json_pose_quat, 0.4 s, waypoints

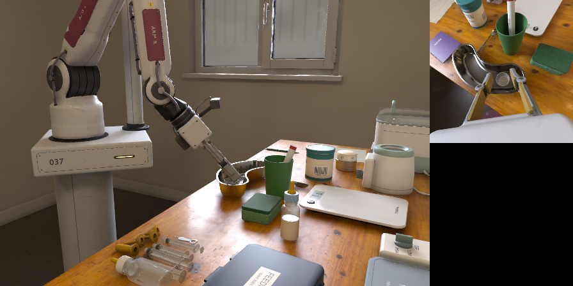R 287 386 60, 7 64 -76, 99 -11 0, 47. Camera 1091 101 333, -93 28 -23, 29 96 0
{"arm": {"position": [0.287, 0.386, 0.060], "rotation": [0.231, -0.699, -0.627, -0.254], "gripper": 0.047}}

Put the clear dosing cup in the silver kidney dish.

{"arm": {"position": [0.295, 0.373, 0.155], "rotation": [0.212, -0.687, -0.625, -0.306]}}
